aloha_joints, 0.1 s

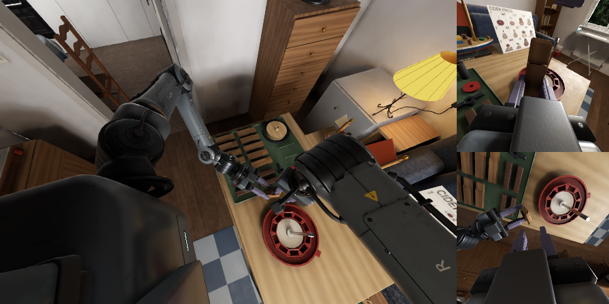R joints 114 -5 -104 97 -71 22 161, 379 93 330, 0 0 -100, 52 -85 0, 30. L joints 51 69 -118 126 36 -1 44, 372 128 199, 63 -74 -23, -76 -65 0, 33. Torso joints 772. Base. Camera 180 59 824, 14 42 -90, 95 -32 0
[0.891, 1.204, -2.053, 2.204, 0.630, -0.015, 0.772, 0.35, 1.989, -0.083, -1.809, 1.699, -1.248, 0.380, 2.817, 0.32, 0.772, 0.000, 0.000, 0.000]

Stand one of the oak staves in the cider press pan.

[0.869, 1.137, -2.034, 2.107, 0.685, 0.199, 0.794, 0.00, 1.989, -0.082, -1.809, 1.700, -1.247, 0.379, 2.817, 0.32, 0.772, 0.000, 0.000, 0.000]
